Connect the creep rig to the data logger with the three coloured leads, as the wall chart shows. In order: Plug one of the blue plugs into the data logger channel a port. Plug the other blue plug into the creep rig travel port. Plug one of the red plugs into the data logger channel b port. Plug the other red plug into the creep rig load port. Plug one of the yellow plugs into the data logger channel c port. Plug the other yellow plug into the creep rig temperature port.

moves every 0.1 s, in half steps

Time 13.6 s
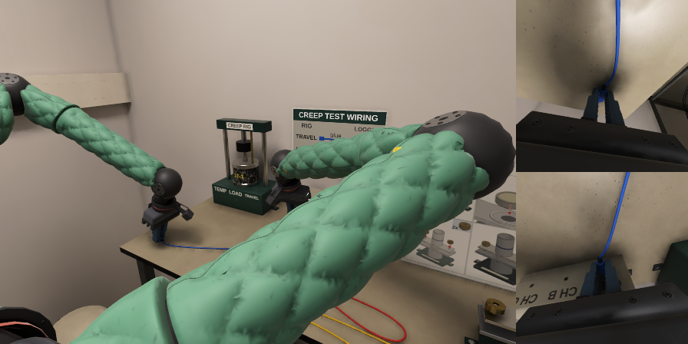C519 R526616470519594528416500555016e562527342 L413624457469594517451500413013e322507460

hold
R497492495 L496496499
R495472491 L496474499500506500500
R490450484500496500500 L500448500500514500500
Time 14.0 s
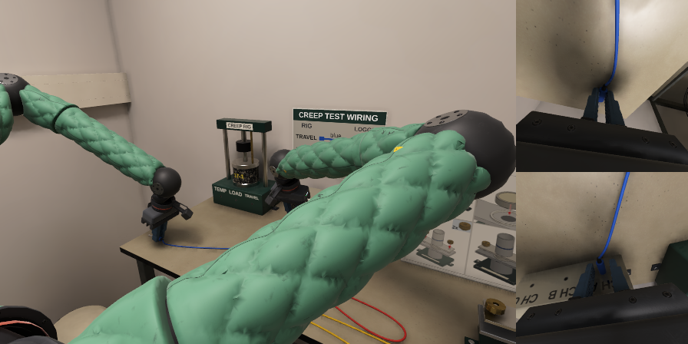C519 R525614469519594529416500554028e562526340 L412623457470594518449500414013e320506460

R484444461502480500500 L516432504500536500500e492478487
R480458434500462500500 L535436511500558500500e505482491
R481480414500448500500 L565456522502570500500e530498503
R478498406500438500500 L592480532502570500500e552514516
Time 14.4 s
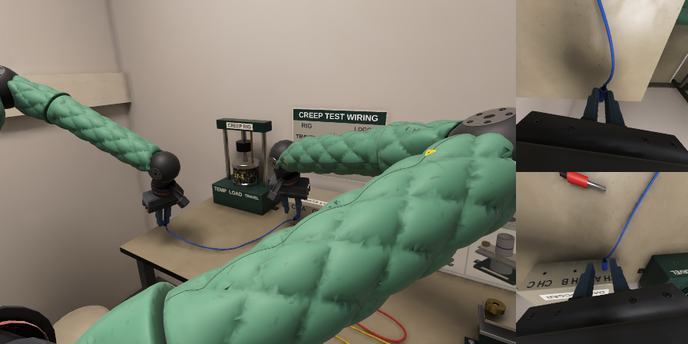C519 R522605457511594533405500533028e567525326 L420610460479594527422500438013e320501457

R477510401500434500500 L605498540500572500500e566526520
R477508401498434500500 L609502541500572500500
R476506405498438500500e524542423 L608502537500570498500
R475504413498442500500e518534432 L606502534500572498500
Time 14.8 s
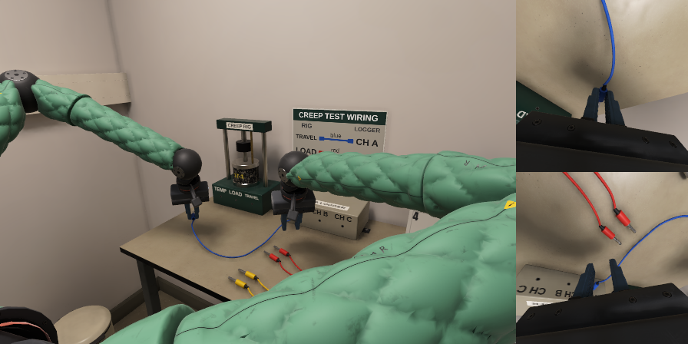C519 R517608437495594535401500485028e574534305 L443611468494594534401499486013e332506461

R480502434500456500500 L606502534502572498500
R487500455500470500500 L606502536502572498500e555544523
R493500477498486502500 L602506536500570498500e551548522
L596508537500566498500e547552521
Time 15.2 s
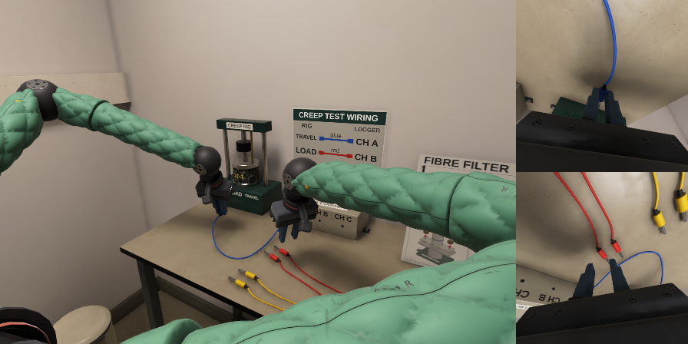C519 R515608426487594533407500463028e576538296 L466612476512594533407499537013e342513464

L573516539500542498500e546552519
L552520542e546546515
L530514539500502498500e537536512
L521506532e531524507
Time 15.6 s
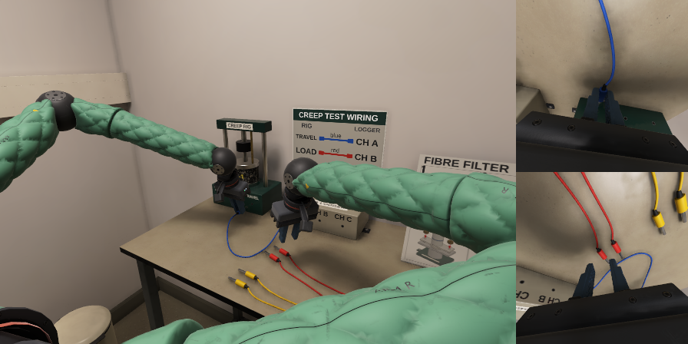C519 R515609426487594532407500463028e576538296 L479616484518594530416499554013e349520467

L510500516e521518505
Le514516504
hold
hold
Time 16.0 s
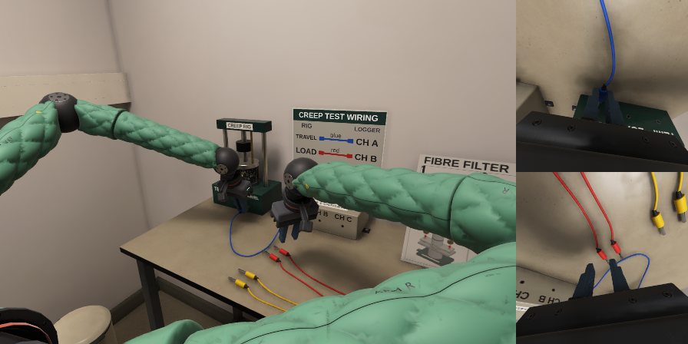C519 R515609426487594532407500463028e576538296 L480616487519594530416499554013e350521467

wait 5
L496496497
hold
hold
hold
R492518513 L503496507
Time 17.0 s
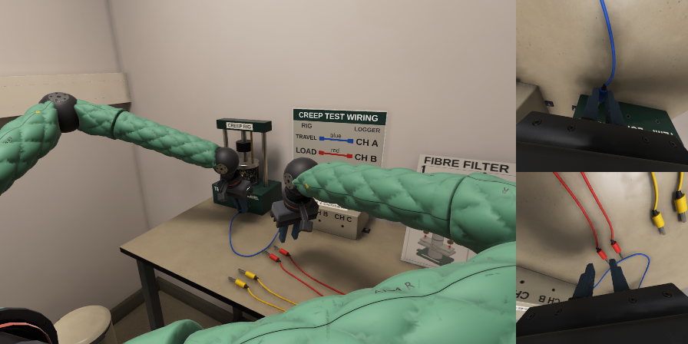C519 R515609426487594532407500463028e576538296 L480616486518594530416499554013e350521467

R486540526 L508496513
R486558528e498510556 L509496518
R488560523e499512548 L509496518
R492546511e501514533 L509494518
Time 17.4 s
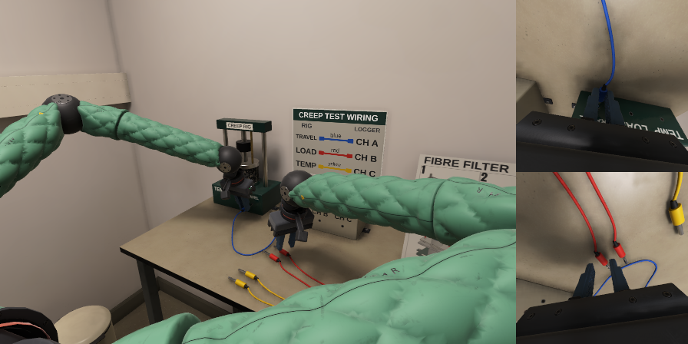C519 R513620432487594532407499463028e576540304 L483616490518594530416499554013e352522467

R496530501e501514522 L511496520
R498512498 L511496520
R498502500500500498472 L513496522
L511496520
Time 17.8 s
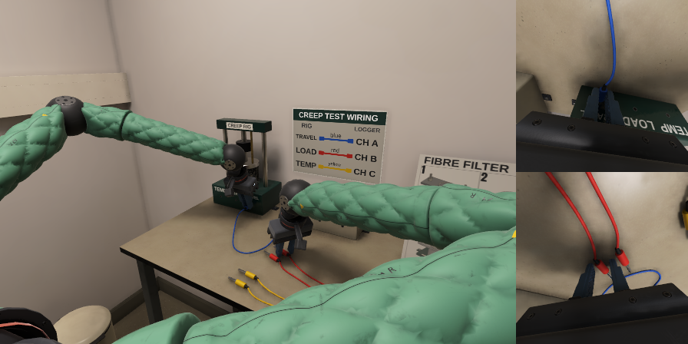C519 R513624432487594532407500463026e576541306 L485616493518594529416499554012e354524468

R498496500500500500500 L513498522
R498498500 L511498520
L506496513e518508501
L504496511
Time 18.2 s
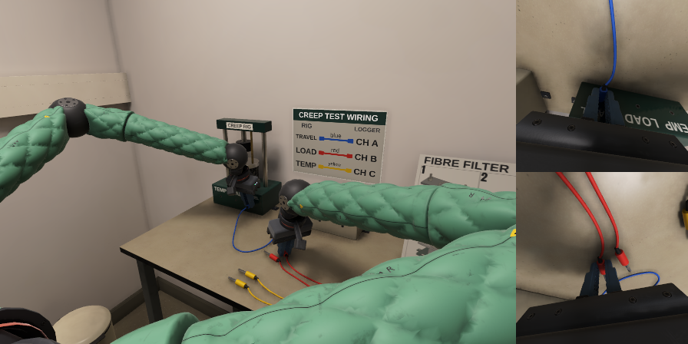C519 R512624432487594532407500463013e576541306 L486616495517594529416499554013e356525468

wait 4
R500498500
hold
hold
hold
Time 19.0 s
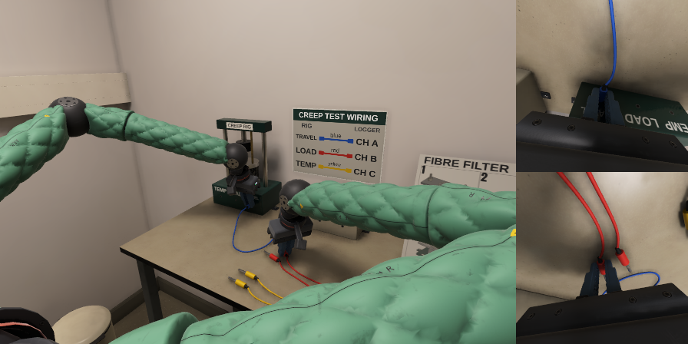C519 R513624432487594532407500463013e576541306 L486616495517594529416499554012e357525468

L499496504
L496496497503500496516
R498498500 L497496495
L497496495
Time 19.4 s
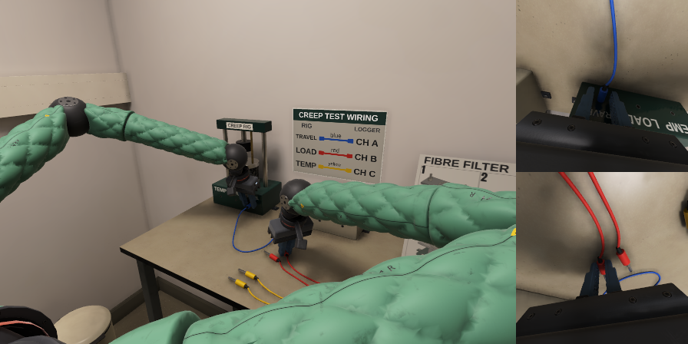C519 R513624432487594532407499463013e576541306 L486616495518594529416499554028e356524468

hold
R498494500 L494490497
R498472500500508500500 L493468491
R500446500500520500500 L489446478500496498500e499480492
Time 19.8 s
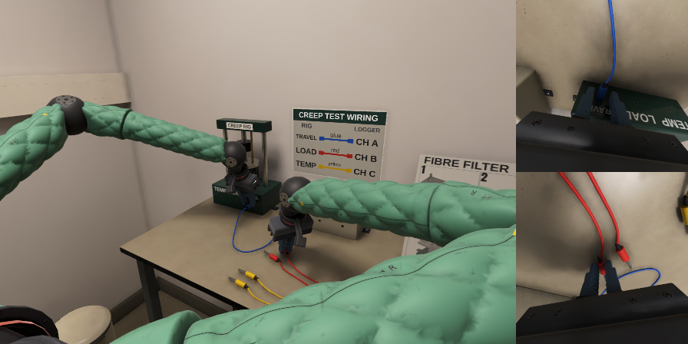C519 R513621433488594532406500467013e576540305 L486612494519594530416500554028e354523468

R508436503500544500500 L484442445500478498500e511456479
R519442509500564500500 L481454410500456500500
R535462520500574500500e487468532 L483470386500440502500
R552482532500576498500e485470544 L482486376500432502500
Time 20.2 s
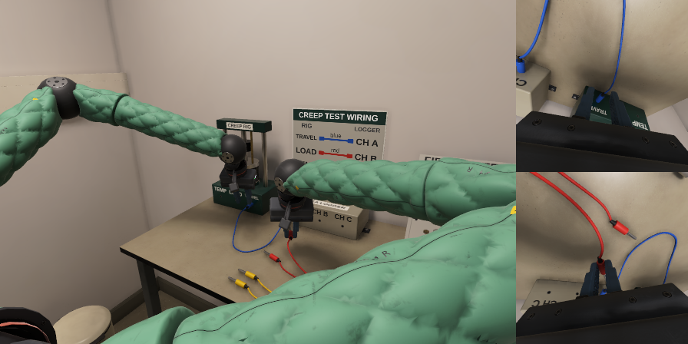C519 R519611435504594534401499513013e574534306 L482604475508594534403500522028e357510461

R559498537500576498500e486478552 L483492374500432500500
R559506539500572500500e485486558 L481494374498432500500
R554516545500550500500 L480490367498430500500
R543522549500522498500 L479492369498430500500e571470458
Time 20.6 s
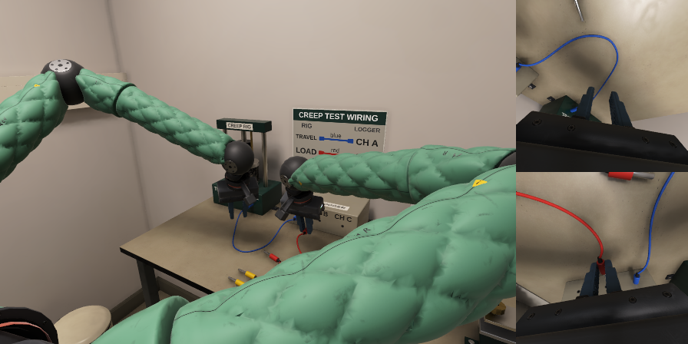C519 R532614445518594529415500553013e571530315 L479603448491594534404501473028e368500453

R534516544 L482490376500434500500e567472458
R523506534 L485492384498440502500e560480463
R509498518502500500500 L489492413498456502500
L491494442498470500500
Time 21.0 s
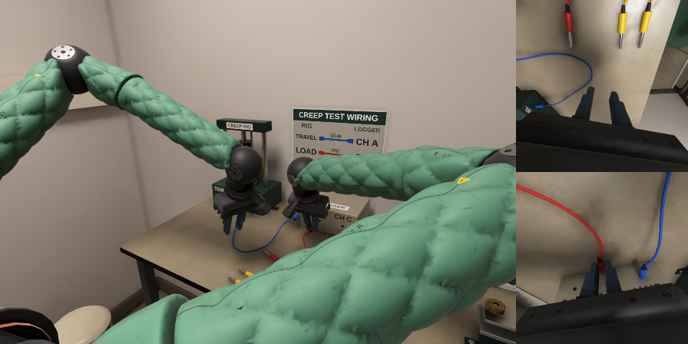C519 R536616451518594529416499554013e570531321 L477601427479594528421500439028e379492444

L492496471500484500500
hold
hold
hold
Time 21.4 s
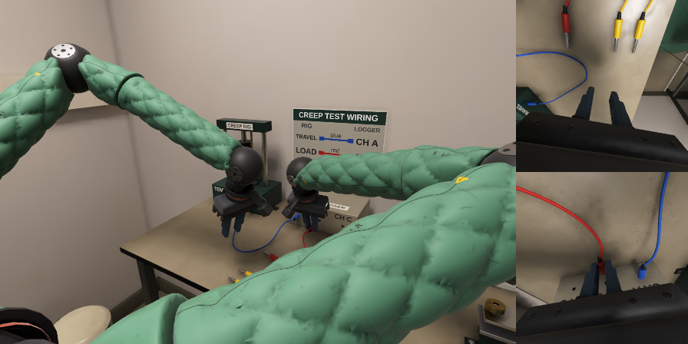C519 R536616451518594529416499554013e570531321 L476601425477594527424500435028e380492442

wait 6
R496496499
hold
hold
hold
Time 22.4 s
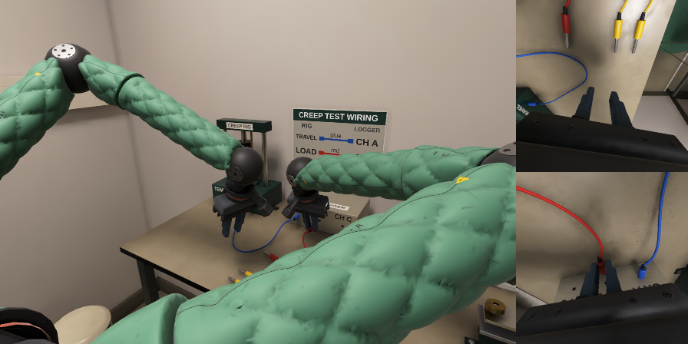C519 R536616451518594529416499554013e570531321 L476601425477594527424500436028e380492442

R502494502
R507494509
R508496513
R507496517
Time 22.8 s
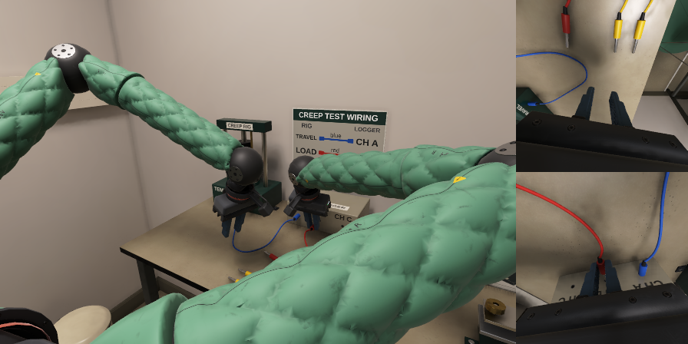C519 R538616453518594529416499554013e570531322 L476601425477594527424500436028e380492442

R509496520
R513496522
R513496522
R513496522
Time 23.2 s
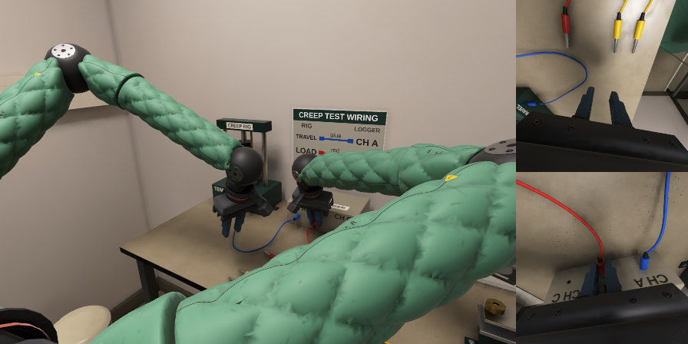C519 R540616457518594529416499554013e570532325 L476601425477594527424500436028e380492442

R511496520
R511496522e494504523
R509496520e495502521
R506496515
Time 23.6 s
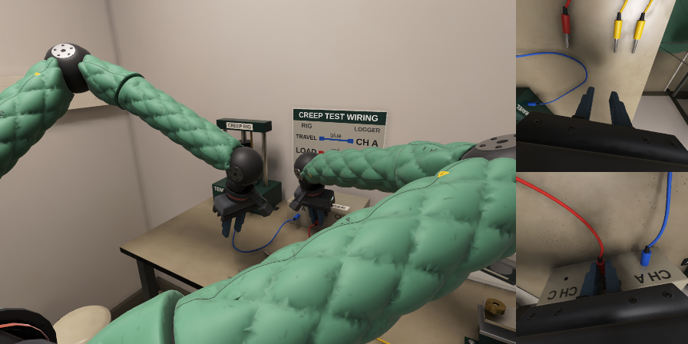C519 R542616459518594528416500554013e569531327 L476601425477594527424500436028e380492443

hold
hold
hold
R499496504
R494496497504500499515
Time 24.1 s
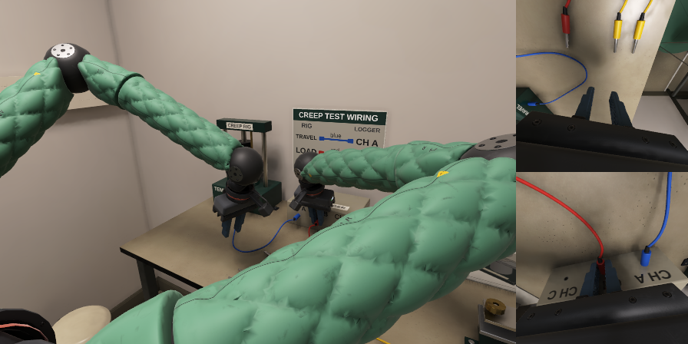C519 R542616459518594528416500554013e569531328 L476601425477594527424500436028e380492443

R493496495
hold
hold
R497490495
